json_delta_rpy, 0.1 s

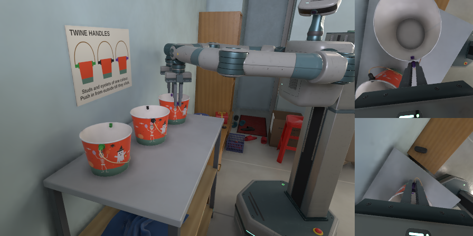R 729 -241 137, 1 0 -100, -99 -15 -1, 12. L 692 -17 137, 0 0 -100, -99 -16 0, 12. Base. Camera 719 1071 470, -2 -93 -35, -100 2 2

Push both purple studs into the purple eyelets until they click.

{"right": {"position": {"x": -0.3, "y": 2.8, "z": 0.0}, "grip": 0.00}, "left": {"position": {"x": 0.8, "y": -1.4, "z": 0.3}, "grip": 0.00}}
